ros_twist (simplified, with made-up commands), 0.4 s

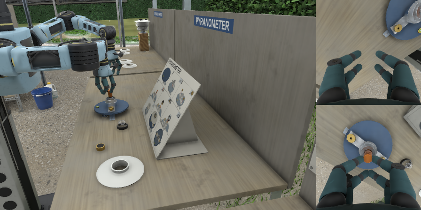R 409 6 116, 2 0 -100, 53 -85 1, 13, tips 18 -16 131, 19 14 130, -19 5 127, -19 -5 127. L 463 201 149, 0 0 -100, -76 -65 0, 30, tips 19 24 131, 19 -23 131, -19 -23 131, -19 23 131. Base. Camera 369 -1072 498, 25 88 -41, 96 -28 -3

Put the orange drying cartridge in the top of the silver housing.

right_twist: {linear: {x: -0.003, y: 0.001, z: -0.033}, angular: {x: 0.00, y: 0.00, z: 0.00}}
right_gripper: {position: 0.000}
right_thumb: {thumb_x: 0.000, thumb_y: 0.000, thumb_z: 0.000}
right_index: {index_x: 0.000, index_y: 0.003, index_z: 0.003}
right_middle: {middle_x: 0.000, middle_y: 0.003, middle_z: 0.003}
right_ring: {ring_x: 0.000, ring_y: -0.001, ring_z: 0.003}
left_twist: {linear: {x: -0.001, y: 0.000, z: 0.000}, angular: {x: 0.00, y: 0.00, z: 0.00}}
left_gripper: {position: 0.031}
left_thumb: {thumb_x: 0.000, thumb_y: 0.000, thumb_z: 0.000}
left_index: {index_x: 0.000, index_y: 0.000, index_z: 0.000}
left_middle: {middle_x: 0.000, middle_y: 0.000, middle_z: 0.000}
left_ring: {ring_x: 0.000, ring_y: 0.000, ring_z: 0.000}
cmd_vel: {linear: {x: 0.000, y: 0.000}, angular: {z: 0.000}}
